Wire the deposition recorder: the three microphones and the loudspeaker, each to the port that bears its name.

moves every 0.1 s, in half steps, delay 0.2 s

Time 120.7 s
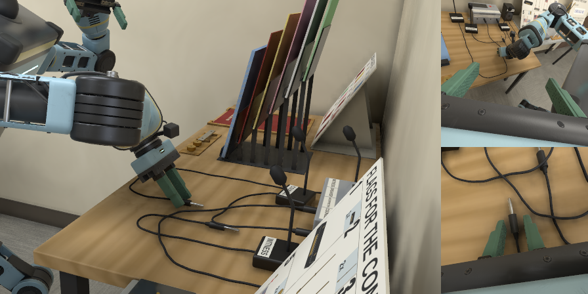C519 R488606463558579479467500406029e463542402 L430521535546549426421486441110e402557620

R500498500500500500471
hold
hold
hold
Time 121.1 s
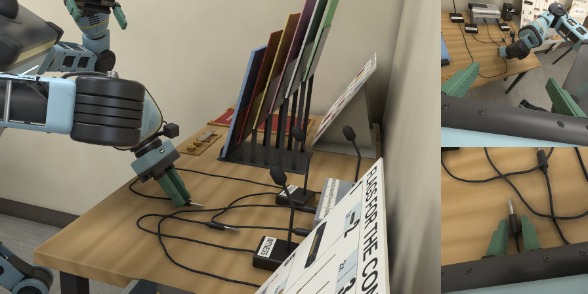C519 R488606463558579479467500406013e463542402 L430521535546549426421486441110e402557620

R504490498
R510470495
R523450489
R543440479e490458473
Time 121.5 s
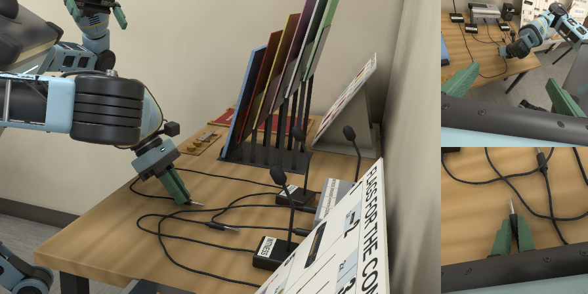C519 R489603463558579479467500406012e462540401 L430521535546549426421486441110e402557620

R562444468
R576462460
R583482453
R587490453
